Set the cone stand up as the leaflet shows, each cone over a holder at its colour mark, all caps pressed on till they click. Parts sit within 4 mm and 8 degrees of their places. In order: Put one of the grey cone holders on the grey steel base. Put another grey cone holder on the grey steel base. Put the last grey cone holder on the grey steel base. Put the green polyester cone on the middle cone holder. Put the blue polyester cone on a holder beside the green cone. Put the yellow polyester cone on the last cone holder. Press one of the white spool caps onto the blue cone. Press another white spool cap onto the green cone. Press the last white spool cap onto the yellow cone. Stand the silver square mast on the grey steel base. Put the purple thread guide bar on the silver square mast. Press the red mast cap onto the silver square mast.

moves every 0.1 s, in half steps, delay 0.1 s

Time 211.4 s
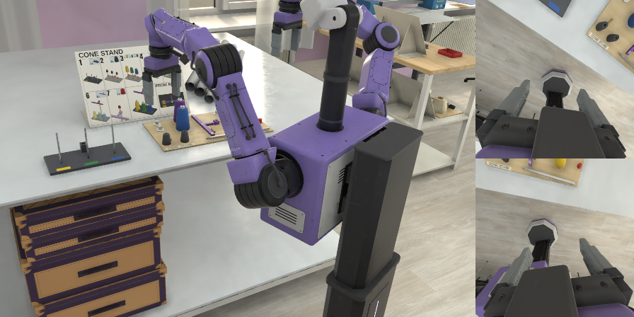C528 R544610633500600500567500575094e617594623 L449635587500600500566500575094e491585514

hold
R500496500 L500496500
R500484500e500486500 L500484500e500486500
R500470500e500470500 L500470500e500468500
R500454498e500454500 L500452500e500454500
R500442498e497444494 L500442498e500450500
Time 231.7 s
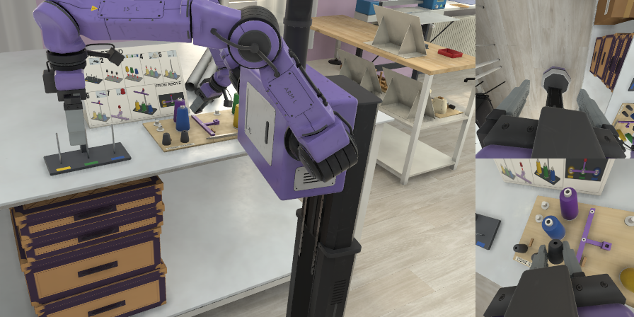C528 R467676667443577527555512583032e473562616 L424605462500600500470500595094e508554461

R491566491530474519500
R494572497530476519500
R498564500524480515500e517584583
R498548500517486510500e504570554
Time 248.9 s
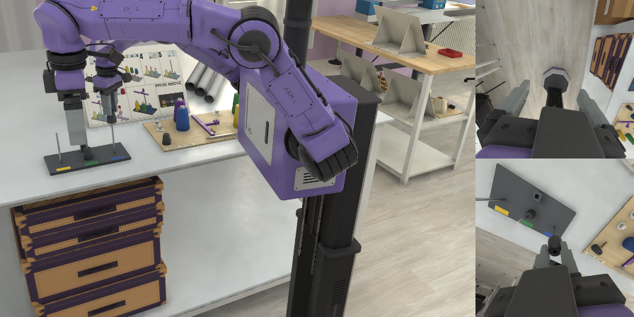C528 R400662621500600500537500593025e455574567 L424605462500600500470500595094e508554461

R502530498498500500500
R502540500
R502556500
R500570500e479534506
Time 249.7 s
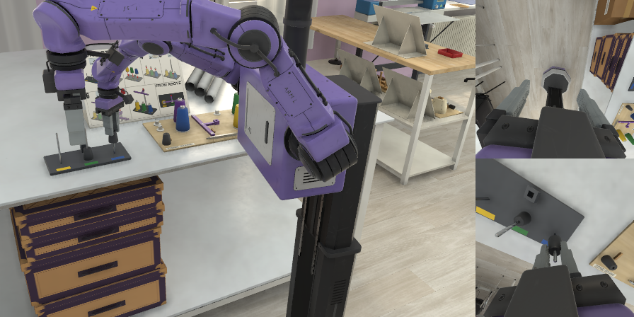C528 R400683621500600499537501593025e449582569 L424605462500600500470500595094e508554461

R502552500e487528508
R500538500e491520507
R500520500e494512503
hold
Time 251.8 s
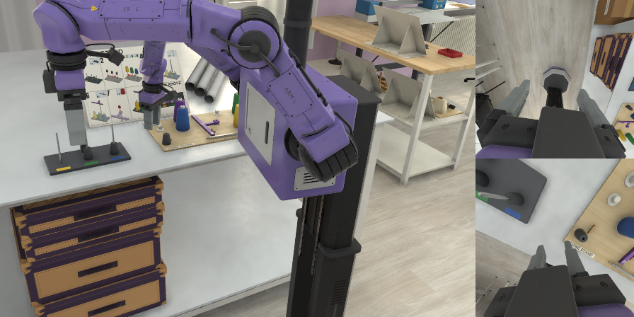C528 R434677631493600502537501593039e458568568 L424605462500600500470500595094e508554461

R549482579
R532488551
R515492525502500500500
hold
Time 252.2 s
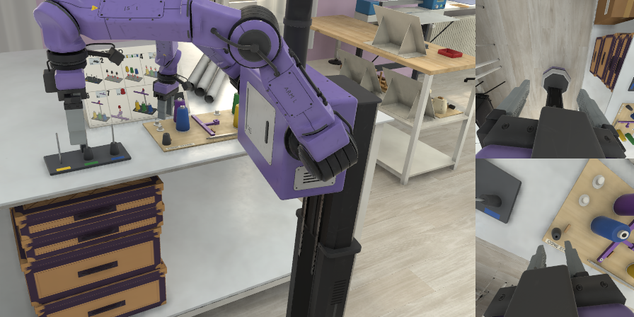C528 R443674644492600502538501593039e459566578 L424605463500600500470500595094e508554461

hold
R500500500
hold
R500516500
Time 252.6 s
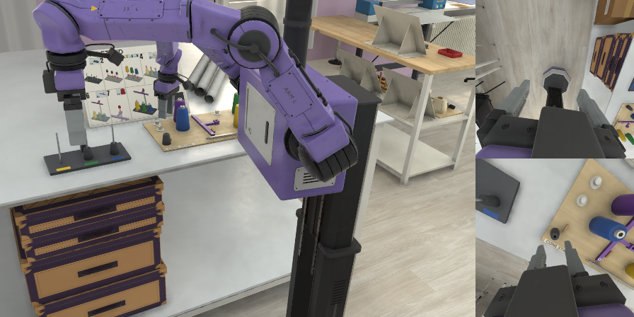C528 R443673644492600503538500593039e459566579 L424605462500600500470500595094e508554461

R498544500502498500500
R498570498e473530529
R500586500e468540538
R500582500
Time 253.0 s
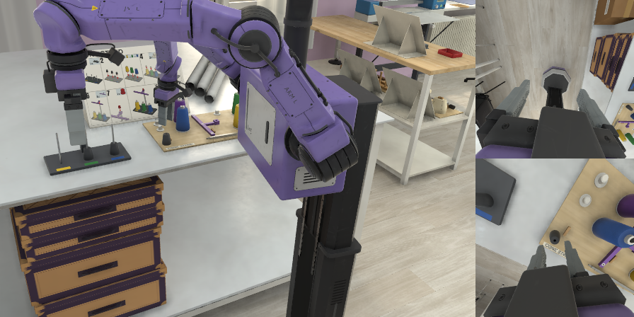C528 R442682644492600503537500593039e456568582 L424605462500600500470500595094e508554461

R500568500
R500544500
R502522498
hold
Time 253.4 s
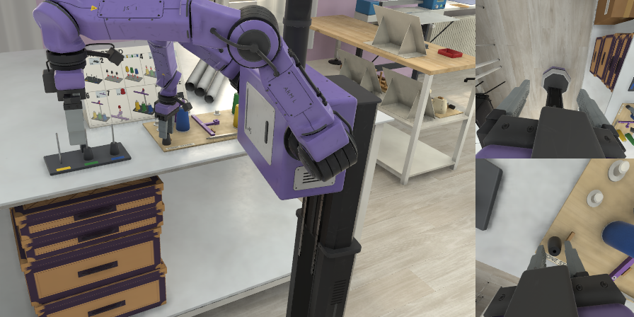C528 R442694645492600503537500593039e452574588 L424605463500600500470500595094e508554461

hold
R500500500500500500462
hold
hold
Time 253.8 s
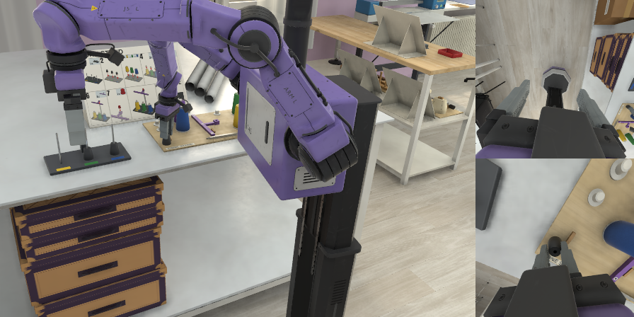C528 R443694644492600504537500593025e452575589 L424605462500600500470500595094e508554461

hold
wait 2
R494470497
R481440490e515476456
R453422475500498500500e519472434
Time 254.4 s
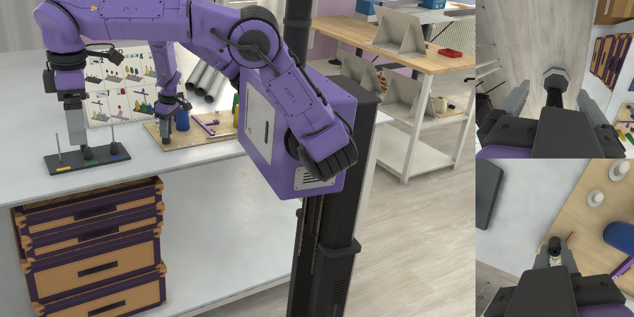C528 R442691644492600504537500593025e452574588 L424605463500600500470500595094e508554461

R429422462500496500500e518480426
R412424451500494500500e518486428
R406426450500494500500e519490435
R404426450498494500500e518492446
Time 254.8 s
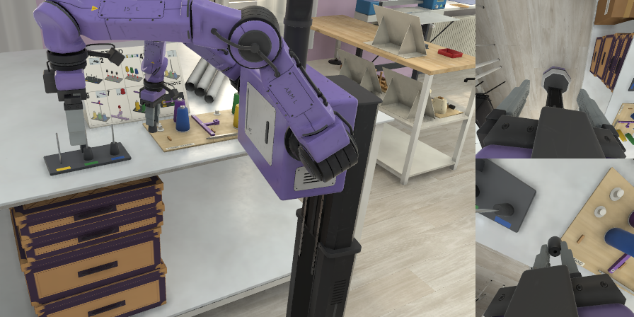C528 R429677637492600504535499594025e456570575 L424605462500600500470500595094e508554461

R404426450498494500500e515494456
R402430449498492500500e510498467
R401436447500492500500e505502475
R395450445500494500500e496512484
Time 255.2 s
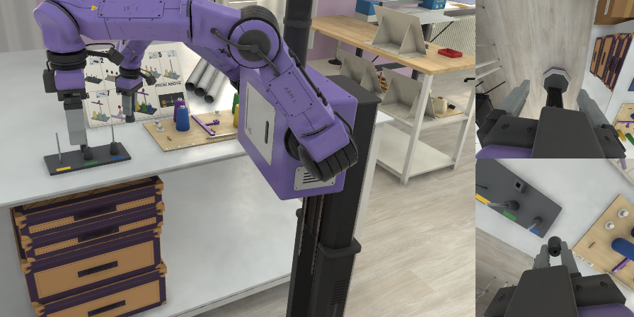C528 R412664628492600503531500595025e459569566 L424605462500600500470500595094e508554461

R391464444500494500500e487520493
R387482442498494502500e478530500
R387498440498492502500e469538508
R385510440498494502500e463548514
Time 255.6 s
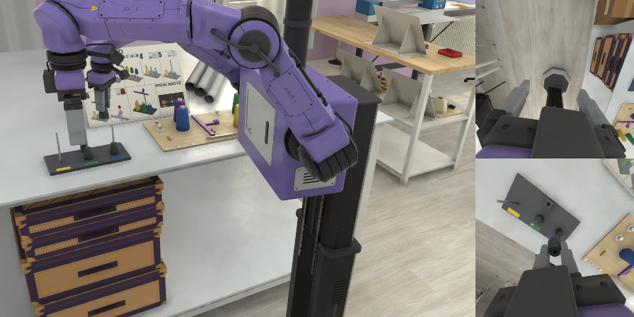C528 R392658617492600503527500596025e457572564 L424605462500600500470500595094e508554461

R385518440500494502500e460558521
R387520440500494502500e459564529
R391520444500494502500e460572535
R410516454498494502500
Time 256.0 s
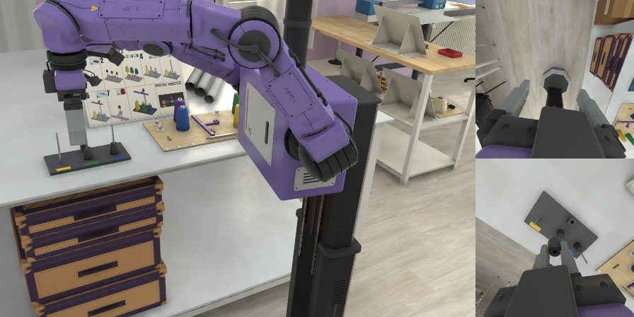C528 R372661606493600503523499597025e449582568 L424605462500600500470500595094e508554461

R434514467
R464508482
hold
R498500498
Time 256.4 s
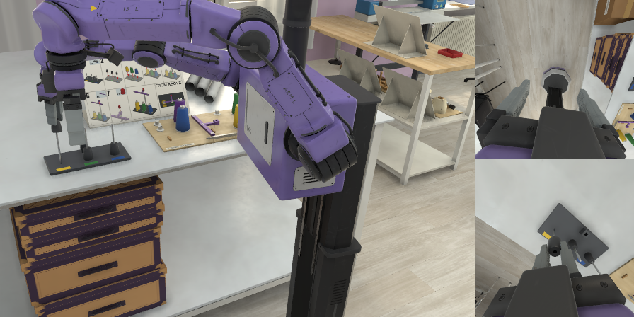C528 R361663600492600502521500598025e444593574 L424605462500600500470500595094e508555461

hold
hold
R498510500
R498520498502500502500
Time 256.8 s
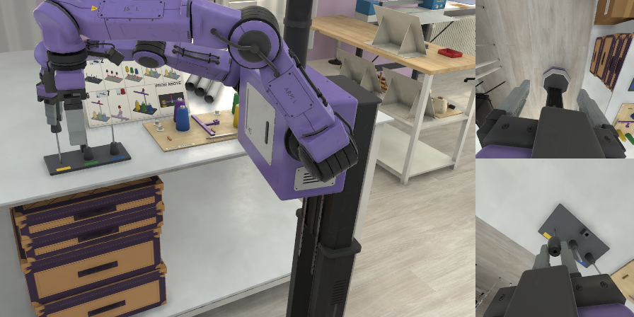C528 R360663600492600502521500598025e444593574 L424605462500600500470500595094e508555461

R500530498
R500538500
R502554500
R500570500
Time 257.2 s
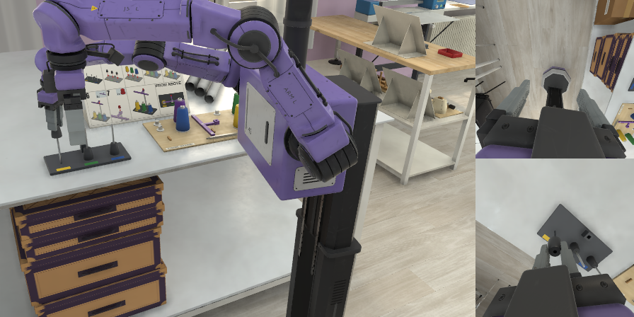C528 R360669599491600503521499598025e443595573 L424605462500600500470500595094e508555461

R500582500
R500584500
R500578500
R500568500e492548503
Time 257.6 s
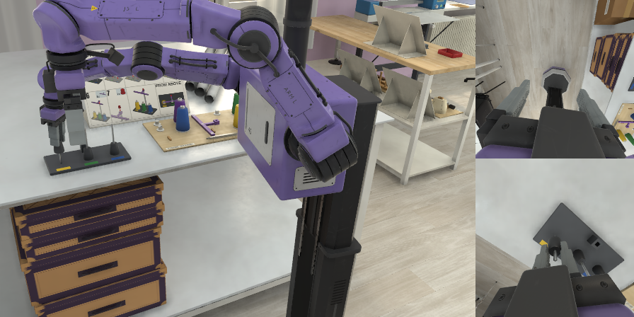C528 R360683599491600503521499598025e442602574 L424605462500600500470500595094e508555461

R500552500
R500538500
hold
R500508500
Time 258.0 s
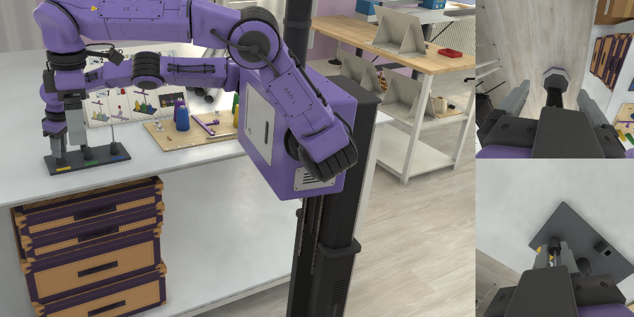C528 R360692600491600503521499598025e441609575 L424605462500600500470500595094e508555461

hold
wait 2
R502500500500500500513
hold
hold
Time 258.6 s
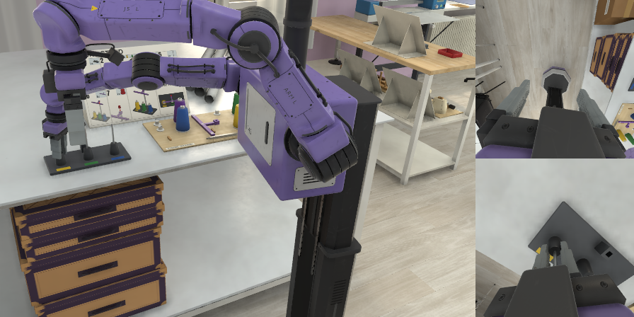C528 R360693600491600503521499598025e441610575 L424605462500600500470500595094e508555461

hold
R500482500
R500452500
R508418503
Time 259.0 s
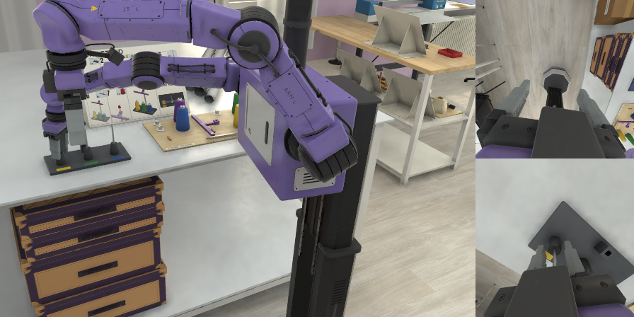C528 R360691600491600503521499598038e441609575 L424605462500600500470500595094e508555461

R525398507
R552398518500502498503
R580416527e535404456
R601434539e543408455
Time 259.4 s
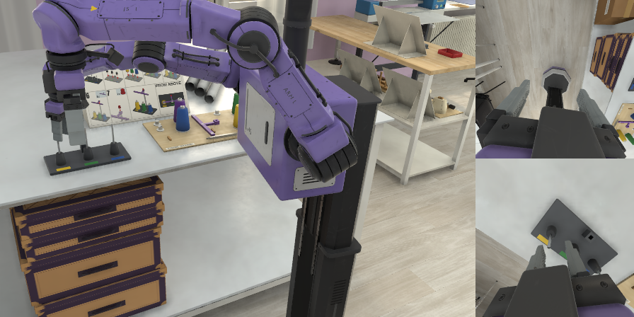C528 R366674602491600502521500598041e444595571 L424605462500600500470500595094e508555461

R611446542500504496500e546418459
R614450544500504496503e549424470
R616452543500504496500e550430476
R616456545e548438483
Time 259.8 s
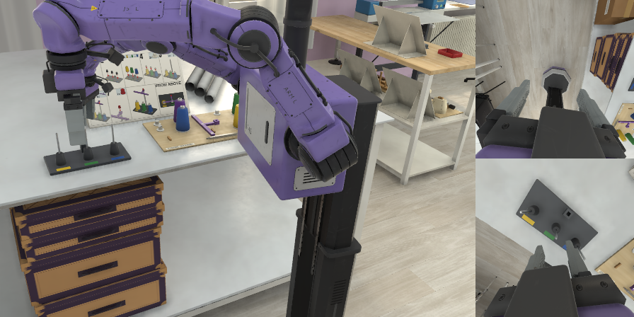C528 R385664609491600502523500597044e452580563 L424605462500600500470500595094e508554461

R616460551500504496500e543444491
R613470558500504496504e536454502
R610480568500504496500e528462513
R607492577500504496500e517470524
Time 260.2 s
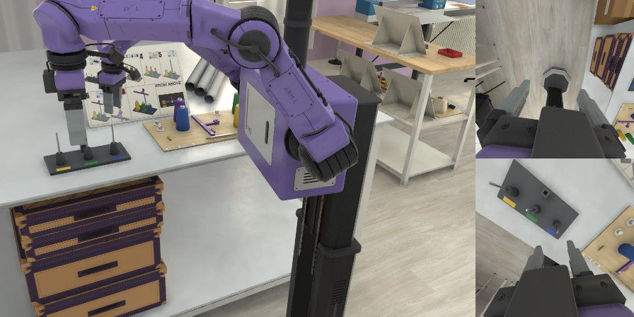C528 R405657619492600502525500597048e461569561 L424605462500600500470500595094e508554461

R602504583e506478536
R598510588500504496503e499484546
R596516588e496488555
R595516590500504496500e495492561
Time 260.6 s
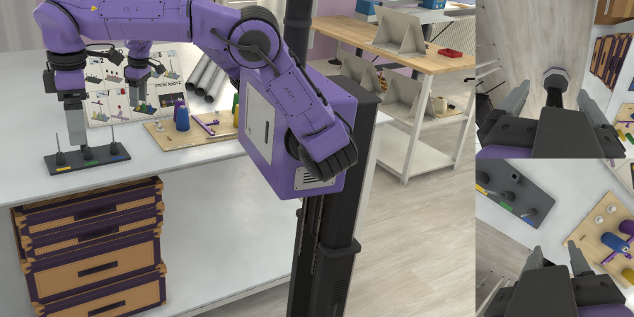C528 R423658634494600502527500596051e463564567 L424605462500600500470500595094e508554461

R595516590e493494567
R595516590500504498503e494498571
R594516588500504498500e496498575
R594518588e499502579
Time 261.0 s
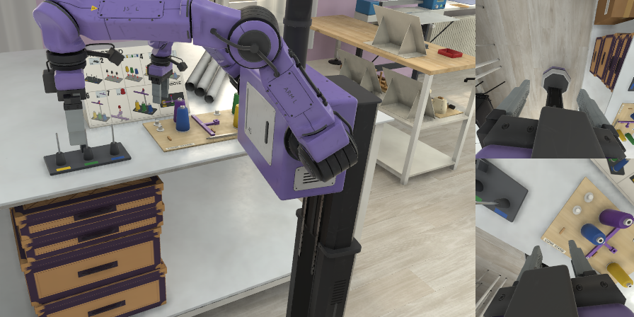C528 R440661651495600501529501596054e462562579 L424605462500600500470500595094e508554461

R595516590502504498500e501506582
R595516590502504496503e504510586
R593516590e510512589
R593516590500502498500e514516591
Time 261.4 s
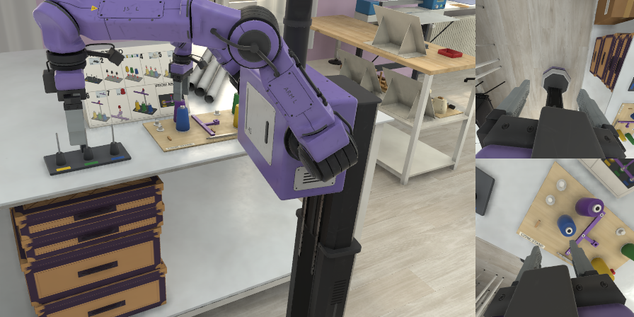C528 R457664667496600501531500595057e462563594 L424605462500600500470500595094e508554461

R593516590500504498500e518522591
R595516590500504498504e522526590
R595516590502504498500e526528590
R595516590502504498500
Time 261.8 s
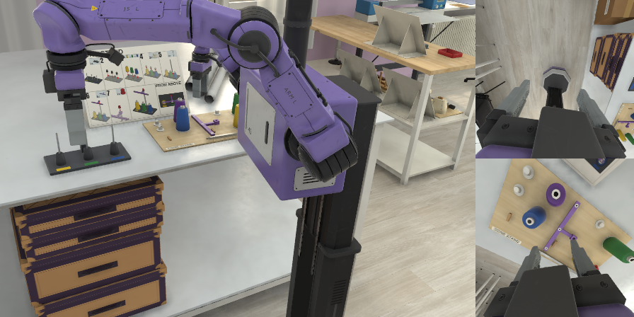C528 R474667684497600500533501594061e465566611 L424605462500600500470500595094e508555461

R593516590
R593516590502504498503
R593516590
R593516590502504498500e547556579
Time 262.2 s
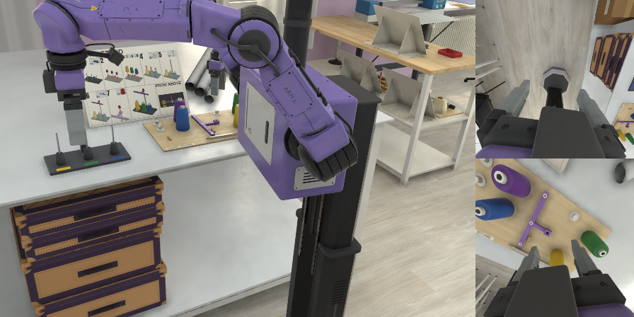C528 R490670700498600500535501594064e472572628 L424605462500600500470500595094e508554461

R593516590e547564575
R581514579500502498500e541566564
R563510563500502498500e534558549
R541506540502502498503e519542530
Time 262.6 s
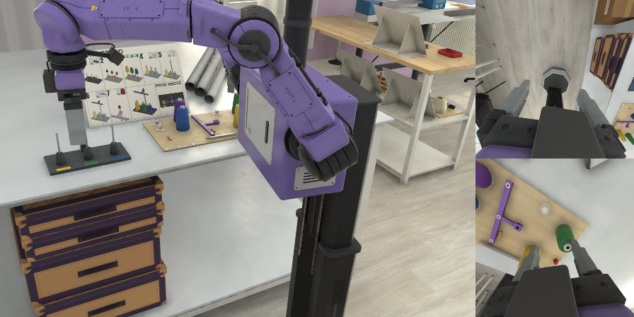C528 R506673715499600499537501593064e480583642 L424605463500600500470500595094e508554461

R518502520e506522513
hold
hold
hold
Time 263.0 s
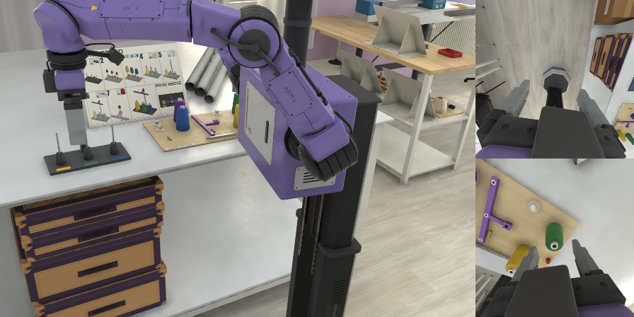C528 R509674719500600500537500593067e483588646 L424605462500600500470500595094e508554461

hold
hold
hold
hold
hold
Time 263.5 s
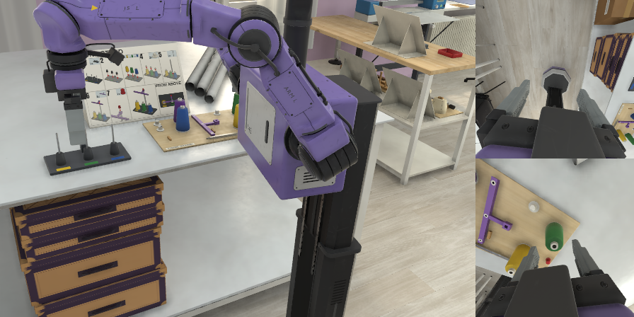C528 R509674719500600500537500593067e483588646 L424605462500600500470500595094e508554461

hold
R502520500
R502542500
R502558500
R500558500
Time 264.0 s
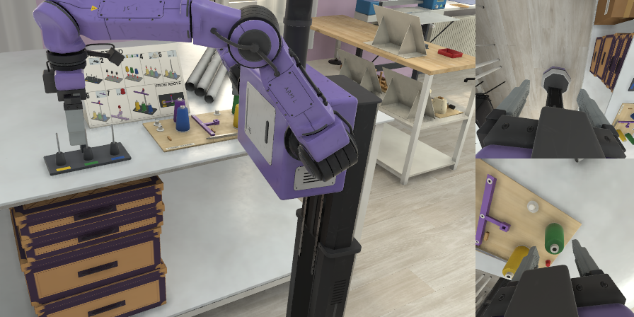C528 R510678719500600500538500593067e483590646 L424605462500600500470500595094e508554461

R500550498
R500538498
R500522500
hold
